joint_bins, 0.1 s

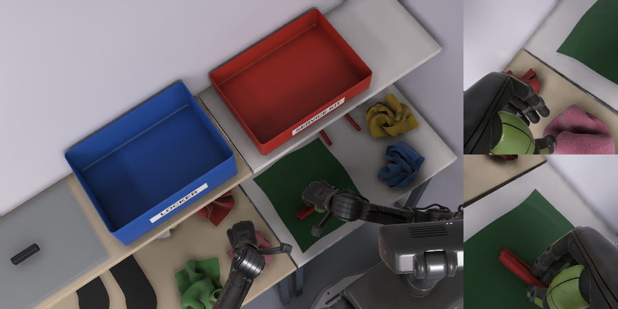R joints 13 7 -46 117 -8 -91 36, 392 -6 36, 1 -1 -100, 98 18 1, 7, tips 15 34 124, 21 57 125, 4 55 125, -12 51 121, -28 54 109. L joints 50 70 -69 133 42 -59 49, 395 220 111, 0 0 -100, -94 34 0, 23, tips 15 -28 124, 21 -66 126, 4 -66 125, -12 -66 122, -27 -68 110. Torso joints 427. Base. Camera -57 371 1932, 36 -13 -92, -55 -83 -10

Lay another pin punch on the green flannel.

130 130 125 128 130 128 131 0 128 128 128 128 128 128 128 128 128 128 128 128 128 128 128 128 128 128 128 128 128 128 63 128 128 128 128 128 128 128 128 128 128 128 128 128 128 128 128 128 128 128
